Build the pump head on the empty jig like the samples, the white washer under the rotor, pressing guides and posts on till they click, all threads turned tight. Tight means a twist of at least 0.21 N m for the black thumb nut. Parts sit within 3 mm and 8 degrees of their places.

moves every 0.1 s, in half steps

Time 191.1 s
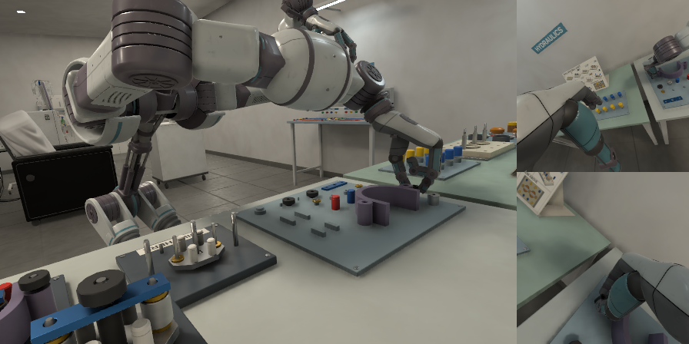C512 R584547416500600500578500438001t521542653i524573655m509554589e463472376 L563470529499600500416499555119t522514652i530370654m506370654e535482636

R497456497i501492498m500500496
R475434489500502500500t501508498m500500496
R449426476500504500500m500500496
R419446461500506500500t501509498i501491497m500500496
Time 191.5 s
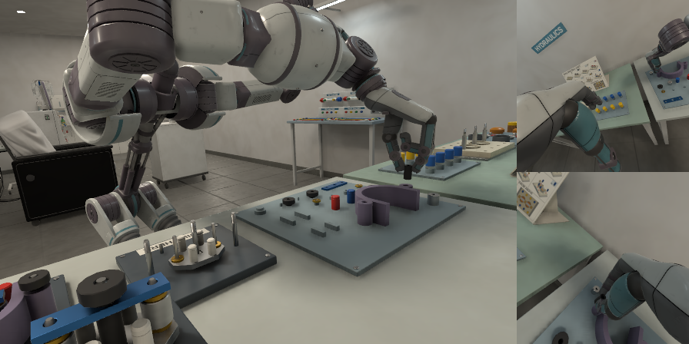C512 R576534412501600500577500436001t521542653i524573655m509554585e457466373 L563470529499600500417499555119t522514652i530370654m506370654e535482636

R397476447499508502500
R388492442500510503500m500500496e403486447
R387494444502510501500e397490450
R387494447502510501500e394492455
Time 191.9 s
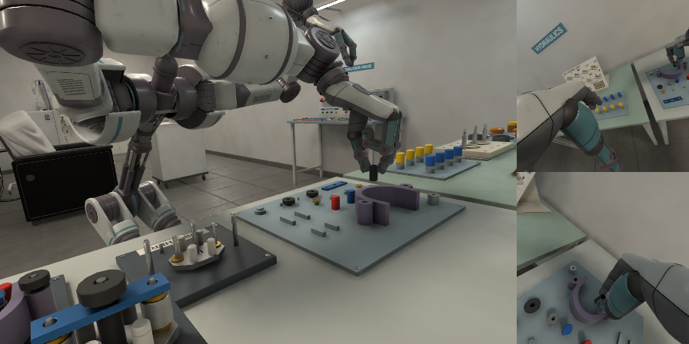C512 R552531400501600500572499431001t521542653i524573655m509555580e436462361 L563470529499600500417499555119t522514652i530370654m506370654e534482636

R386496445500510503500m500501498
R387492444500510503500
R387492444500510503500
R387492444500510503500e384508475
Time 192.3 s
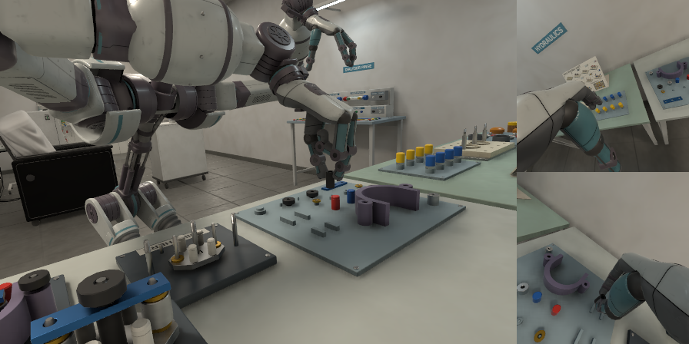C512 R528529388501600500567499426002t521542653i524573655m509556579e412463353 L563470529499600500417499555119t522514652i530370654m506370654e534482637

R389492445500510503500e377506480
R387494444500510503500e374516486
R387494444500510503500e373520493
R387492444500510503500e372524500
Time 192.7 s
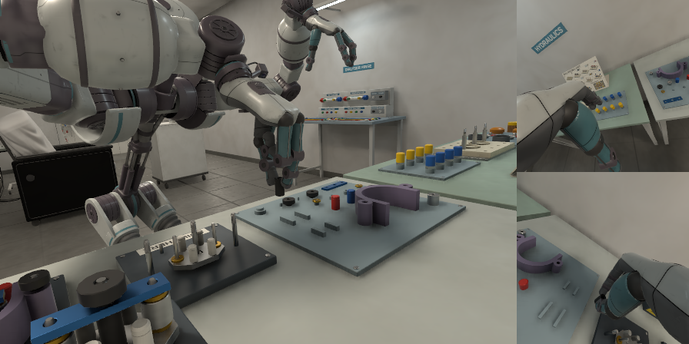C512 R504527376501600500561499421002t521542653i524573655m509556579e384467350 L563470529499600500417499555119t522514652i530370654m506370654e534482637

R389492445500510503500e374528507
R390492446500508503500e373532514
R395494450500508500500e382538522
R412494458500508500500e398534522
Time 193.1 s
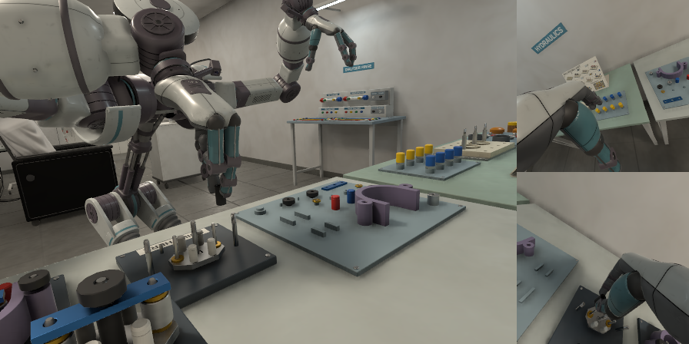C512 R483526366501600500557499418002t521542653i524573655m509556579e357474353 L563470529499600500417499555119t522514652i530370654m506370654e534482637

R431498466500506503500
R459508477500504503500
R481516489
R495516496
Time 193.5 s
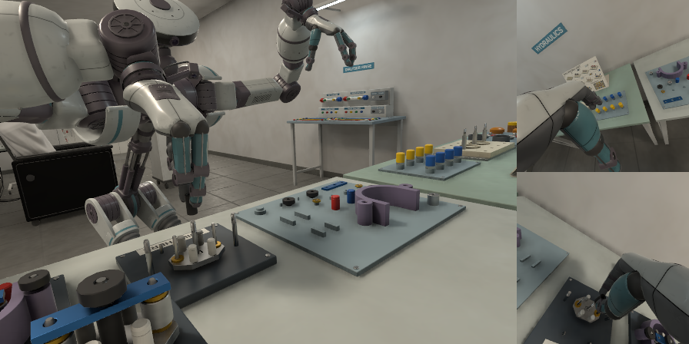C512 R472528361500600500554500416002t521542653i524573655m509556579e345479356 L563470529499600500416499555119t522514652i530370654m506370654e534482636

R500510500
R500506500
hold
hold
hold
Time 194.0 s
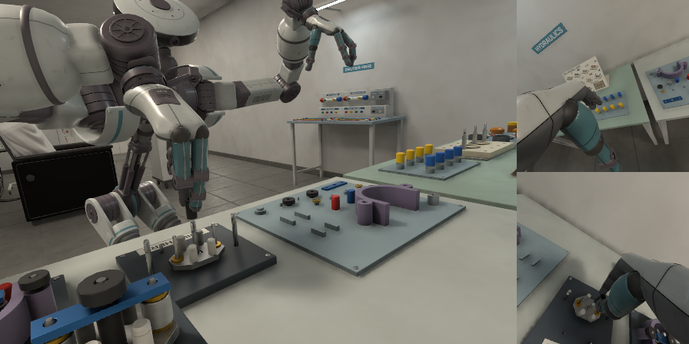C512 R472529361500600500554500416002t521542653i524573655m509556579e345479356 L563470529499600500416499555119t522514652i530370654m506370654e534482636

R502508501
R502518501
R502532501
R500542500
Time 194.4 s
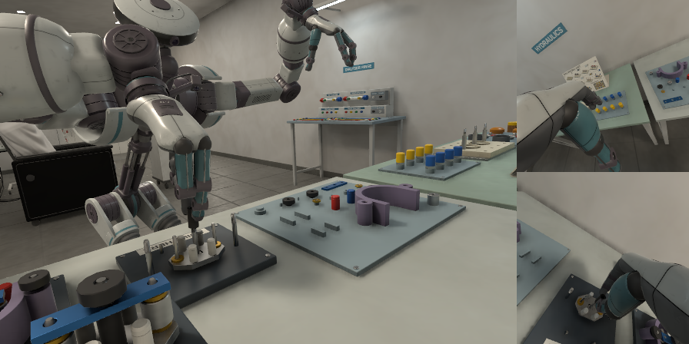C512 R473532361500600500554500416002t521542653i524573655m509556579e345480356 L563470529499600500416499555119t522514652i530370654m506370654e534482636

R498548499
R500546500
R500532500
R500518500
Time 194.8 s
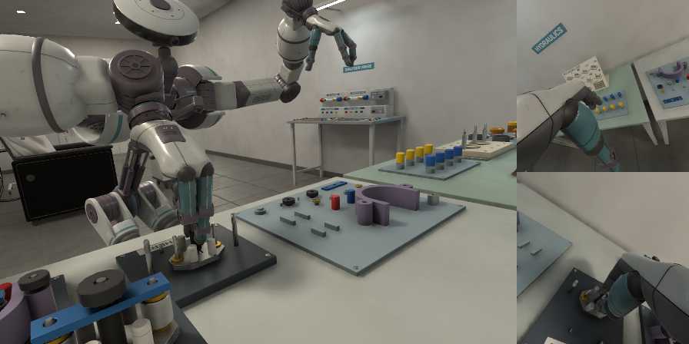C512 R472542361500600500554500416002t521542653i524573655m509556579e345482356 L563470529499600500416499555119t522514652i530370654m506370654e534482636

hold
hold
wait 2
Rt502507498i501494498
Rt500502499i500498499
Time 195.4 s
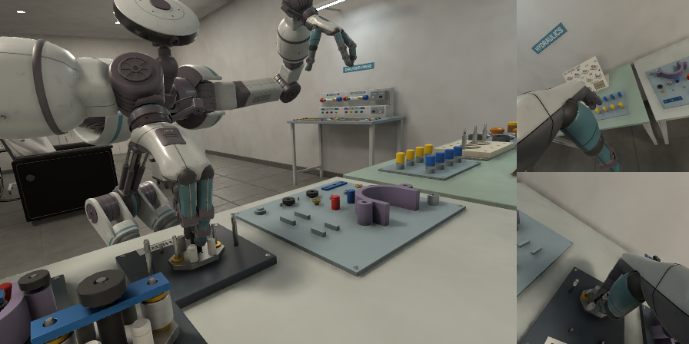C512 R472542361500600500554500416002t521542653i524573655m509556579e345483356 L563470529499600500416499555119t522514652i530370654m506370654e534482636

Rt500499500i500501500
hold
Rt500499500i500501500
Rt500499500
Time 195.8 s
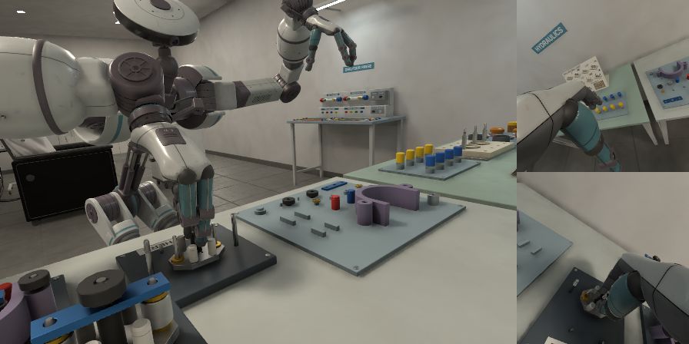C512 R472542361500600500554500416004t521540653i524575655m509556579e345483356 L563470529499600500416499555119t522514652i530370654m506370654e534482636

Rt500497500i499503500
Rt500493500i499507500m500499503
Ri499508500m500500505
Rm500497507
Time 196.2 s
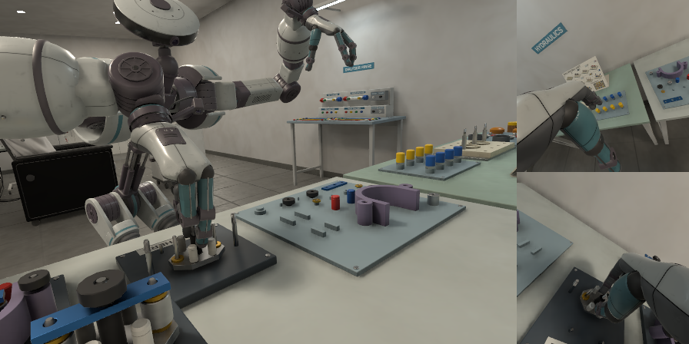C512 R472542361500600500554500416011t521536653i523579655m509555580e345483356 L563470529499600500416499555119t522514652i530370654m506370654e534482636

Rm500499508
Rm500501505
R502496501m500501505
R505478504
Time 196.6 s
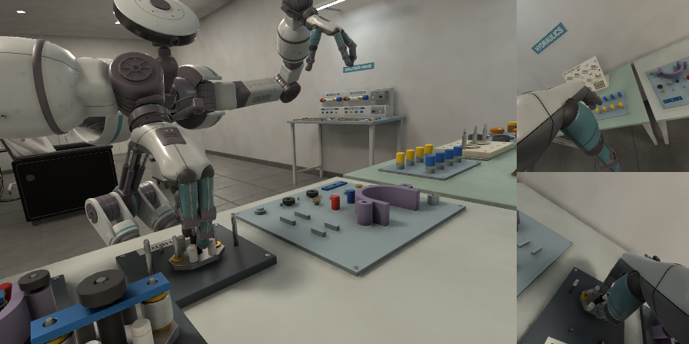C512 R472542361500600500554500416015t521533653i523583655m509554588e345482355 L563470529499600500416499555119t522514652i530370654m506370654e534482636

R516462512m500500503
R546468535500498500500m500500502e563466483
R579482559500494500500e600456474
R600494571500492500500e627456473
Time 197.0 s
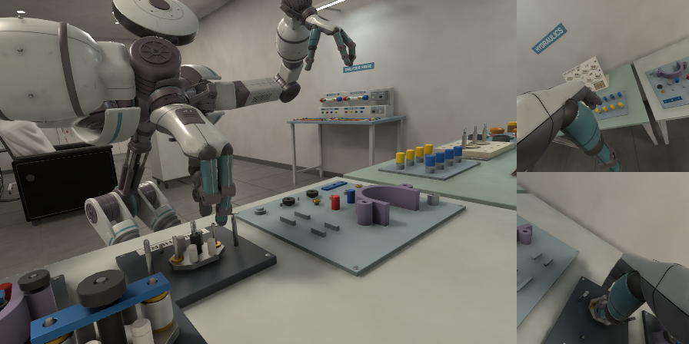C512 R482536368501600500556500417015t521533653i523583655m509554592e357476352 L562469529500600501416499555119t522514652i530370654m506370654e534482636

R603502577500494500500e636462478
R601502575500494500500e642462489
R600500574500492500500e636468497
R600500577500492500500e636474505
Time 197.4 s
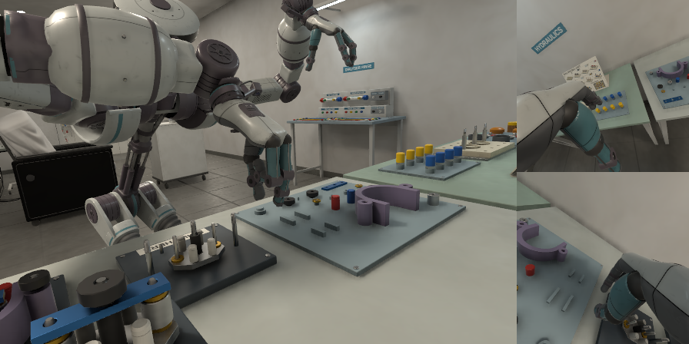C512 R504536385500600500560500420015t521533653i523583655m509554592e388468349 L563470529499600501416499555119t522514652i530370654m506370654e535482636

R600502577500494500500e637480514
R601502575501494498500e632482522
R603502574501492498500e628488530
R601502575498492499500e624492534
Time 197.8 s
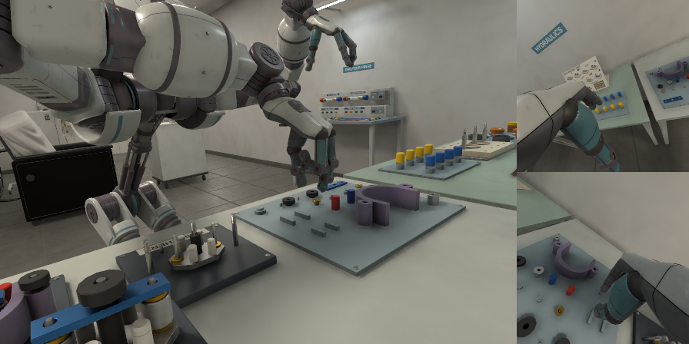C512 R527536401499600500564501423015t521533653i523583655m509554592e417464354 L563470529499600501416499555119t522514652i530370654m506370654e534482636

R600500577500492497500e618490542
R599500576501494498500
R595502570501494498500
R580510557500494497500
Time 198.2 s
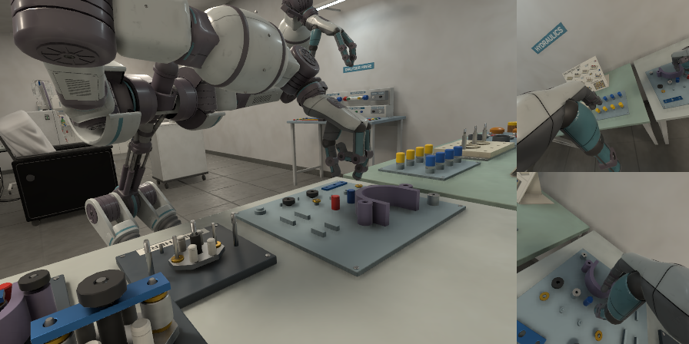C512 R549537418499600501568501426015t521533653i523583655m509554592e443463364 L563470529499600501416499555119t522514652i530370654m506370654e535482636

R557522542
R530528524500498497500
R512528508
R501522498
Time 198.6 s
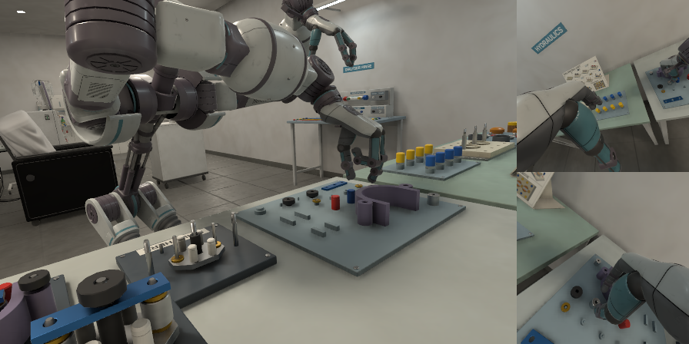C512 R557542424500600500569500428015t521533653i523583655m509554592e452466369 L563470529499600500416499555119t522514652i530370654m506370654e535482636

R498512499
hold
R500502500
hold
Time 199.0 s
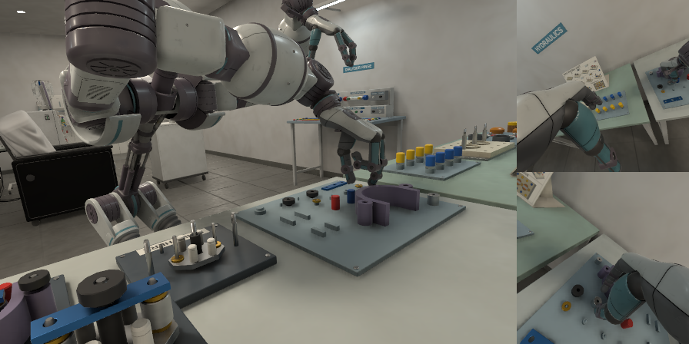C512 R557544424501600500569500428015t521533653i523583655m509554592e452467369 L563470529499600500416499555119t522514652i530370654m506370654e535482636

hold
hold
R500518500
R500534500e506508502
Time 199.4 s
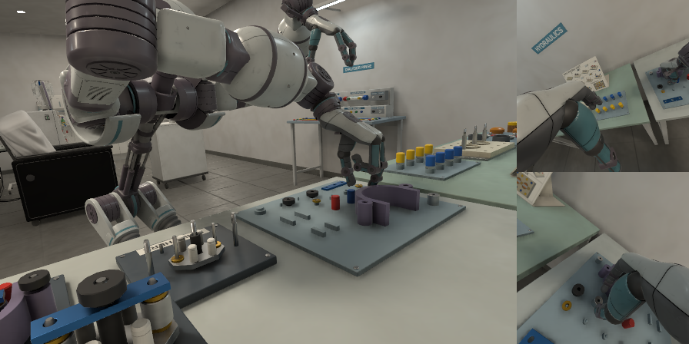C512 R557546424501600500569500428015t521533653i523583655m509554592e452468369 L563470529499600500416499555119t522514652i530370654m506370654e535482636

R500534500e507510501
R502520501 Le497496503
R502508501500500500500
hold
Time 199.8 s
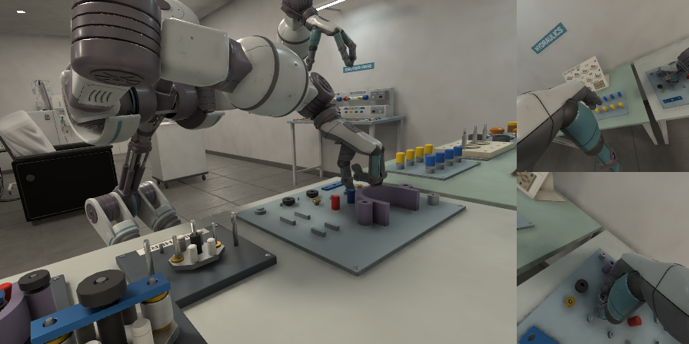C512 R557551424500600500569500428015t521533653i523583655m509554592e453471369 L563470529499600500416499555119t522514652i530370654m506370654e534482636

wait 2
Rt501502500i500499500
Rt501505500i501496500
hold
Rt500504500i500495500
